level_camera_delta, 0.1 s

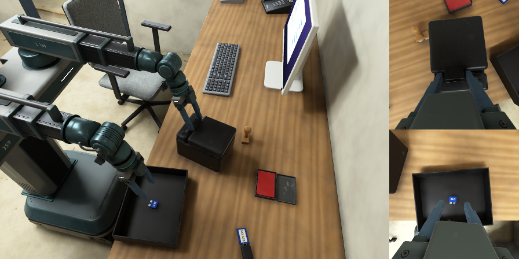R -151 729 357, 27 96 -9, -30 0 -95, 46. L -2 720 623, 34 92 -19, -49 0 -87, 53. Camera 864, 0 78 63, 100 1 0

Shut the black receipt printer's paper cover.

R500500500500500500500 L501500499500500500507
